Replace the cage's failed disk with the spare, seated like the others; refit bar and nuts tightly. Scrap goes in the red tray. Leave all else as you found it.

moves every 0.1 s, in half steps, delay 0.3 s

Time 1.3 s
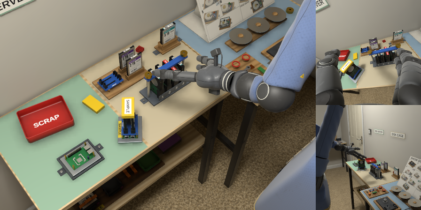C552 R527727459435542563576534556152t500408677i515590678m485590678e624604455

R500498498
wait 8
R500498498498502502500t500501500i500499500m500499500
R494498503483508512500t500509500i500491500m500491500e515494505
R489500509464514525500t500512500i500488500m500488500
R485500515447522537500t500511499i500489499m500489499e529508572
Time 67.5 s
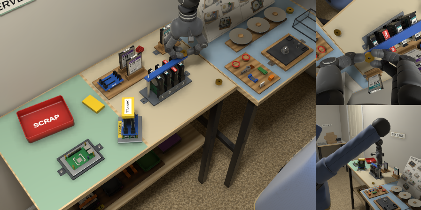C552 R533760508500600500404500472012t500481658i515516659m485516659e638647529

R498498498502404500500t500509496
R498498496500408500500t500510495i500493497m500494497
R498498496500406500500
R498498496502400500500
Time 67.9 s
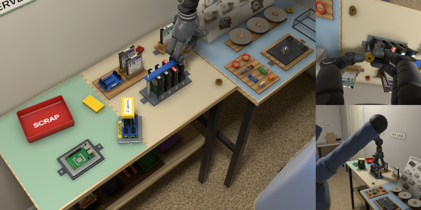C552 R533760508500600500448500415013t500481658i515516659m485516659e638642525

R498498496502398500500e494474474
R498498496500398498500m500493497
R498498496500398500500
R500498496500398500500e495472470
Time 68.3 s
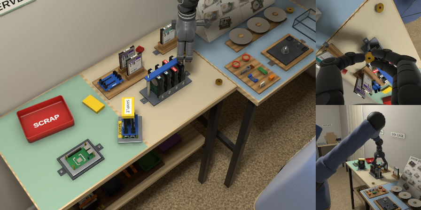C552 R532760508500600500516500401012t500481658i515516659m485516658e638638521

R500498496502400500500
R500498496502398500500
R500498496500396500500e495474468
R500498496500396500500
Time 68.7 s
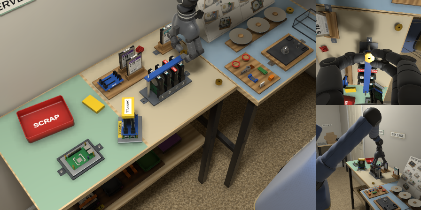C552 R532760508500600500579500438012t500481658i515516659m485516658e637631514

R500498496500394500500
R500498498500394500500e492474463
R500498498500394500500
R500498498502392502500
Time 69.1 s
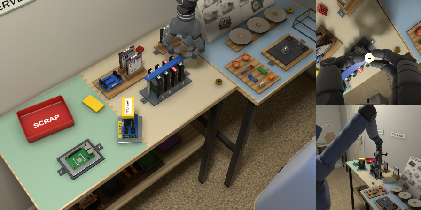C552 R532760508501600500600500510012t500481658i515516659m485516659e635625507

R500498498500394502500e490474461
R502498498500394500500
R500498500500392500500
R500498500500394500500t500505498i500496499m500496499
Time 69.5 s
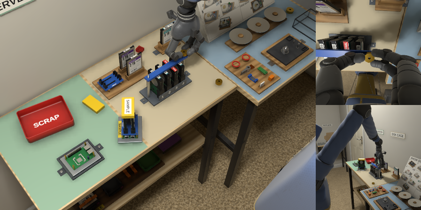C552 R532760507500600500564500577012t500481658i515516659m485516659e634619497

R500498500500394500500t500501500i500499500m500499500e482482454
R498498500500432500500t500499500i500501500m500501500e493498491
R498500498500514500500t500498500i500503500m500503500e517540575
R498500500500580500500t500497499i500504499m500504499e527562612
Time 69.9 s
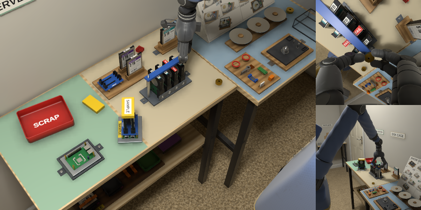C552 R533760507500600500491500600013t500480659i515516659m485516659e631614488

R498500500500604500500t500497500i500504500
R498498496500608500500t500498499m500502500
R497496494500606500500
R500496496500606500500i500501500
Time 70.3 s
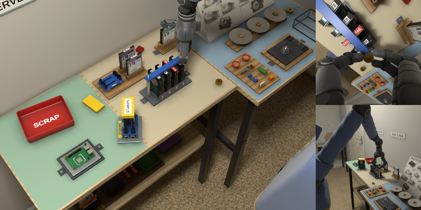C552 R532760508500600500526500596022t500476659i515520659m485520658e635622503

R500498500500604500500i500501500m500501501e499530536
R500500500500602500500t500500501m500502501
R498498498500604500500
R500498498500602500500i500501501
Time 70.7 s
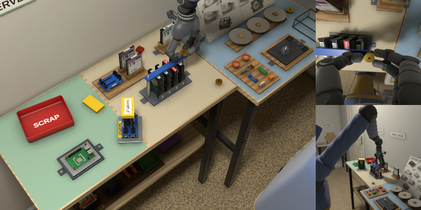C552 R532760508500600500586501551023t500475658i515522659m485521659e637629512

R500498500500604500500e497532528
R500498498500604500500
R500498498500604500500
R500498498500602500500e495532529
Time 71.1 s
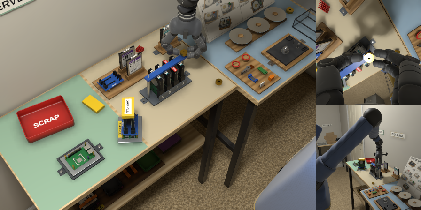C552 R532760508499600500597500477025t500475659i515523660m485522659e638635519

R500500498500604498500
R500498496500602500500
R502498498500602500500e498530524
R502498500500600500500
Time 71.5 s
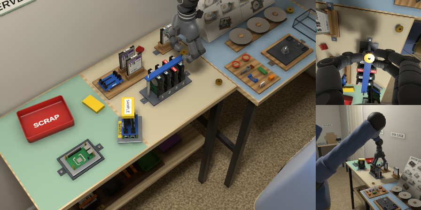C552 R532760508500600500554500416025t500475659i515523660m485522659e638641525

R502498498500600500500
R500500496500598500500e496530518
R500498496500598500500
R500496496500600500500t500506500i500495500m500496501
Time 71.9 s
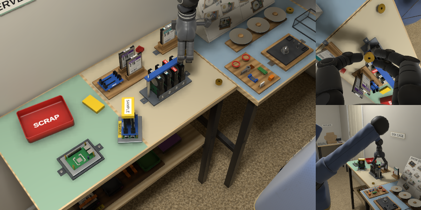C552 R533760508500600500483500401025t500475659i515523660m485522659e638648530

R502498498500600500500e496526518
R502498498500586500500i500495500m500495500
R500498496500516500500t500503498i500497498m500497498
R498498496500444500500t500512492i500488493m500490494e497490490
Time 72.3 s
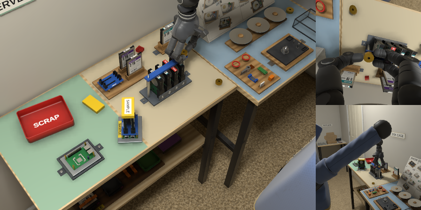C552 R533760508500600500422500438018t500479659i515520661m485520660e638653533

R498498496502408500500t500521486i500481489m500484491
R498496496502402500500t500522486i500482490m500484491
R498494496500398498500i500483491m500484492e498474482
R498494496500400498500t500520488i500484492m500486493
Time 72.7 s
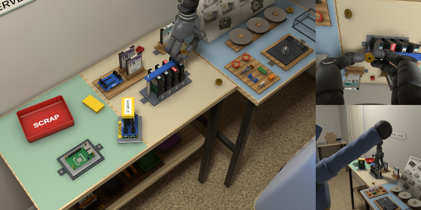C552 R533760508500600500436500424012t500481657i515516658m485516658e638652532

R498494496500398500500t500518489i500486493m500487494e498472478
R498496496500398500500t500516490i500487494m500488495
R498496496502396500500t500514492i500489495m500490496
R500496496502396500500t500513493i500490496m500492497e498472476
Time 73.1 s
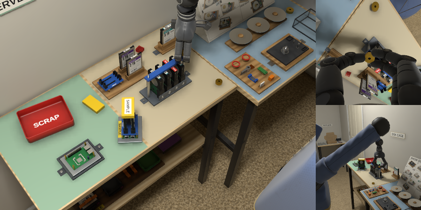C552 R532760509500600500503500400011t500482657i515516659m485515658e638646528

R500496496500396500500t500511494i500491496m500493497
R500496496500396500500t500510495i500492497e497472472
R500498496500396500500t500509495i500493497m500494498
R500496496502396500500t500508496m500495498
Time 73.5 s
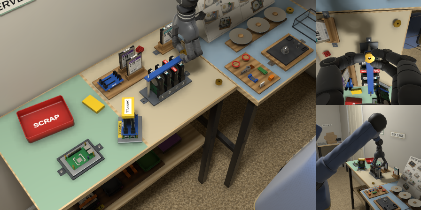C552 R532760508500600500571500430012t500481658i515516659m485516659e637640523

R500498496500398500500i500494497e497472472
R502498496500396500500t500507496m500496498
R502496498500398500500
R500496498500396500500e497472468
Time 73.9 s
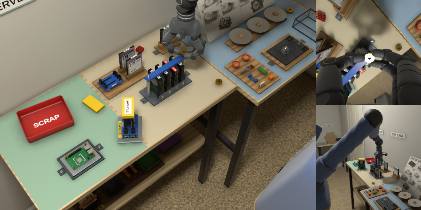C552 R532760508500600500600500499012t500481658i515517660m485516659e637633516

R500496498500396500500t500508496m500495498
R500494498500396500500t500509495i500493497
R500494500500398500500
R500492500500398502500e496472462
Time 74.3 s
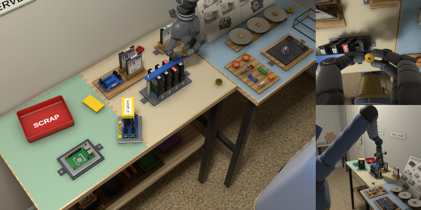C552 R532760507501600500573500568013t500481658i515517660m485516659e636627509

R500492498500398500500e494472458
R500494500500396500500e490474459
R500496500500420500500
R500496498500460500500
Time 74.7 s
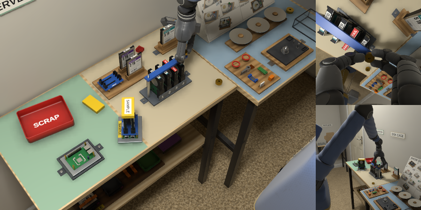C552 R532759507500600500507500600013t500481658i515517660m485516660e635621500

R498496498500488500500
hold
hold
R498500498t500504498i500496498m500497499
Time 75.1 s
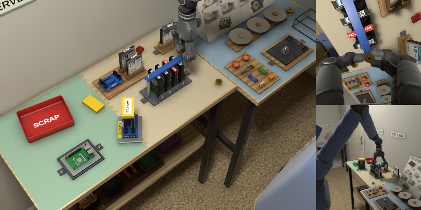C552 R533759507500600500470500595013t500481658i515517660m485516660e634618496

R498504498t500499500i500499500m500499500
Rt500499500i500501500m500502500
Rt500498500i500503500m500503500
Rt500497500i500505500m500504500
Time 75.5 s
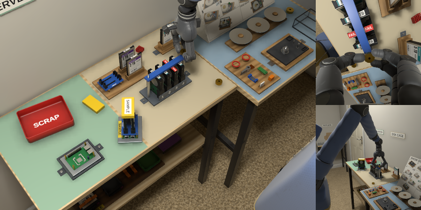C552 R533760507500600500470500595014t500480658i515517660m485516660e634618496

R500498498m500504500
Rt500498499
Rt500499500i500502500m500502500
R500498496500522500500e502518526
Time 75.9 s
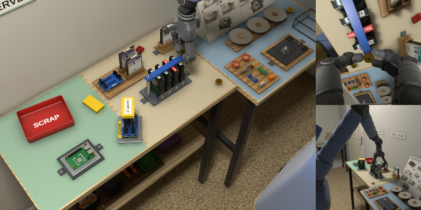C552 R532760508500600500470500596021t500476658i515521660m485520660e634618496

R500498496500564500500m500501500
R500500498500592500500
R498498498500602500500
R498498496500604500500
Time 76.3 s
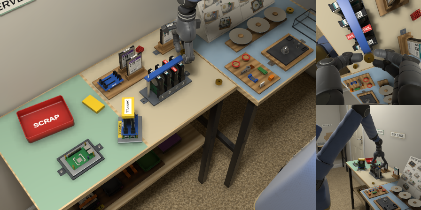C552 R532760507500600500491500600024t500475658i515523660m485522660e635621501

R500498496500604500500
R500498498500604500500e501530536
R500498498502604500500
R498498498502604500500
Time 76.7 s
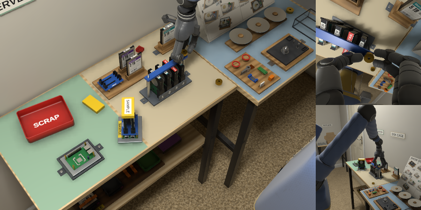C552 R532760507500600499561500579025t500475658i515523660m485523660e637628510

R500498498500602500500
R500498500500604500500e501532534
R500500500500602500500
R500498498500604500500
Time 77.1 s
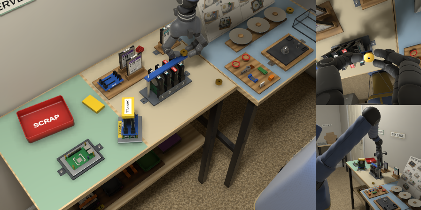C552 R532760508500600500599500515025t500475658i515523660m485523660e638634517

R500498498500602500500e498532526
R500498498500604500500
R500498496500604500500
R502498498500602500500e496530524
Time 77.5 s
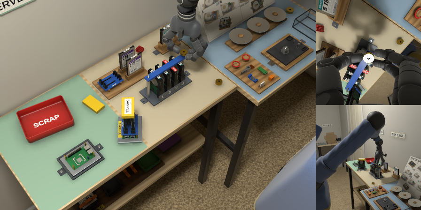C552 R532760508500600500582500443025t500475658i515523660m485523660e638640524

R502500498500600500500
R500498498500598500500
R500498496500598500500e494528519
R500498498500598500500
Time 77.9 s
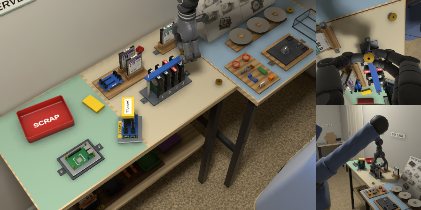C552 R533760508500600500522500402025t500475658i515523660m485523660e638646529

R502498496500600500500
R502498498500598500500t500505500i500495500m500495500e496528516
R500498496500598500500
R500498496500590500500t500505500i500495500m500495500e495516509
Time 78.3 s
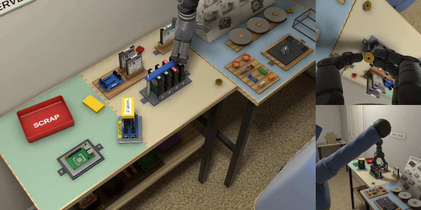C552 R533760508500600500451500413025t500475658i515523660m485523660e638652533

R500498496500526500500t500502499i500497499m500498499e498476484
R500496496500454500500t500512493i500490494m500491494e499456470
R498496496500414500500t500520487i500483490m500484491
R498498498500402500500t500523485i500483490m500482490e500476480
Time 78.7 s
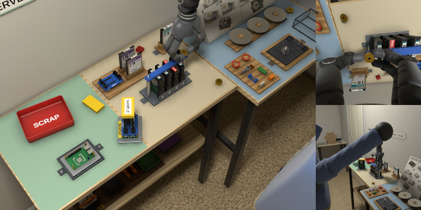C552 R533760508500600500414500448017t500479658i515519661m485518660e638653533

R498496498500398500500t500522486i500484492m500483491
R498494496502396500500t500520488i500484493m500486493
R499496494502394500500t500519489i500483493m500489495
R504496496502400500500t500516491i500484493m500495498
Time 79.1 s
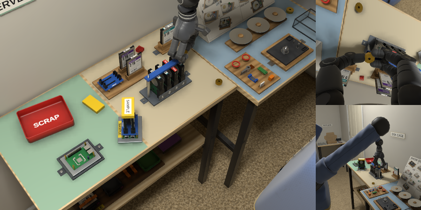C552 R532760509500600500463499407012t500481657i515518659m485514658e638646528

R506496495500406500500t500513493i500485494m500501500
R508496495500406500500t500510495i500487495m500505502
R510496495500402502500t500506497i500490496m500505501
R508498497500398502500t500503498i500492497m500505501e504476482
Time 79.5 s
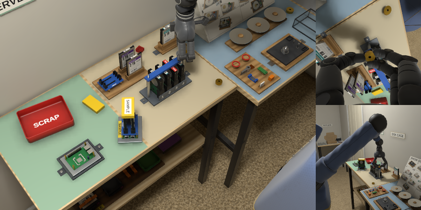C552 R531760508501600499534499406009t500482657i515521661m485506656e637641524

R506498499500394500500t500503498i500493497m500505501e500472474
R506498501502394500500t500502499
R504498502500394502500t500504498
R504498504500396502500t500506497i500491496m500502501e504474474
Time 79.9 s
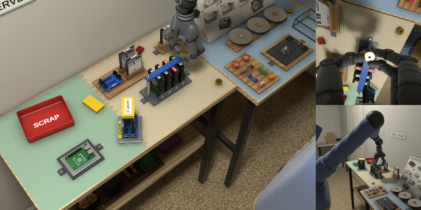C552 R531760507501600500588499452013t500480658i515521661m485511657e636636519

R502498504498394500500t500508496i500490496m500499500
R500496502500396500500t500510495i500490496m500495498
R502496500500394500500t500511494m500493496e497472468
R502494502500394500500
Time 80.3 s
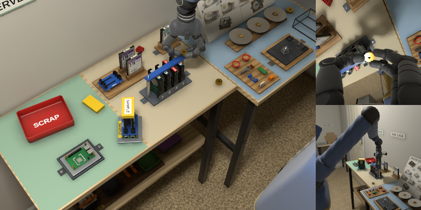C552 R532760507500600500597500525013t500480658i515517660m485514658e636630512

R498494504498394500500t500510495m500498498
R496492504498396500500t500508496m500501499e494474462
R494492505500394500500t500507497i500490496m500503501e490472455
R494492503500392500500i500491496e488474455
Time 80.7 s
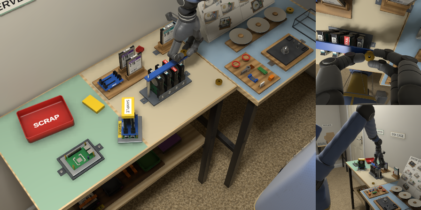C552 R533760507500600500553500585011t500481658i515520661m485509657e636624505

R492492503500398500500t500506497m500504502
R492494501500438500500t500505498i500491496
R490494499500476500500t500504498i500492496m500507504
hold
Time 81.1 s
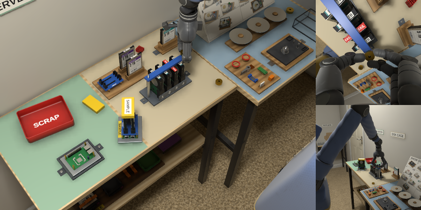C552 R534759507500600500481500598010t500481658i515521662m485507655e635617495

Rt500504497i500494497m500508505
R500498496500500500500
hold
hold
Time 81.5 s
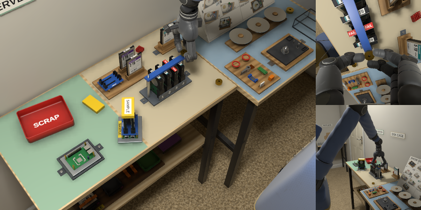C552 R534759508500600500471500596011t500480659i515520661m485508654e634617494

hold
R500498498
hold
Rm500501501
Rt500503499m500501501
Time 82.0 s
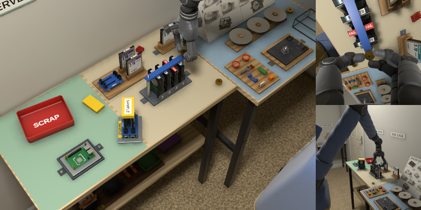C552 R534759507500600500471499596012t500480658i515520662m485511655e635616494

Ri500495497
Rt500501499i500497499
Rt500500499i500501500
Rt500498500i500502500m500502500
Rt500497500i500503500m500503500
Rt500496500i500504500m500505500
Rt500495500i500505499m500508500
Ri500503499m500507501
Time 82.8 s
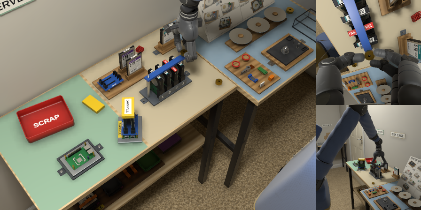C552 R534759508500600500471500596017t500479658i515522662m485515659e635616494

Ri500501499m500505501
Rt500499501i500499499m500503501
hold
R496502496
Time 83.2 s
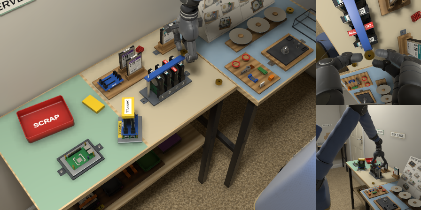C552 R534759508500600500471500596028t500474658i515527661m485523659e635616494

R492506497e490516519
R492506497e492518523
hold
R500498498500498500500
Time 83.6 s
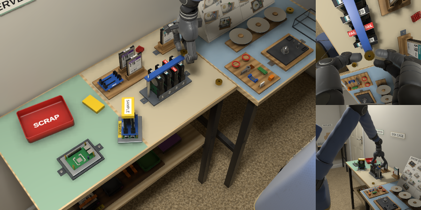C552 R533760507500600500471500596030t500473659i515526660m485525660e634617495

hold
hold
Rt500503500i500498500m500498500
Rt500506500i500490500m500495500
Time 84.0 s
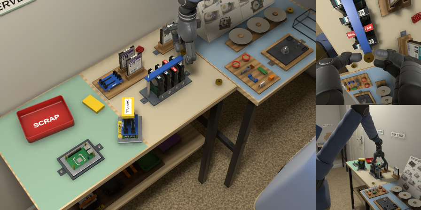C552 R533760508500600500470500595030t500473659i515526660m485525660e634618497

Ri500495500
Rt500504500i500495500m500495500
Rt500498500i500496500m500495500
Rt500499499i500499499m500499500
Rt500507496i500494497m500495498
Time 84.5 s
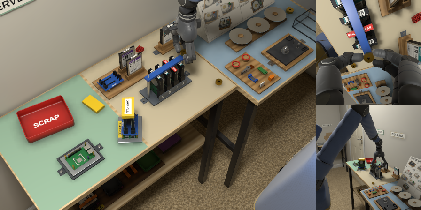C552 R533760508500600500470500595020t500478659i515520660m485521660e634618497

Rt500513493i500490494m500492495
Rt500511494i500491495
R500494498t500511494i500491495m500493496
R500492498t500513493i500489495m500491496
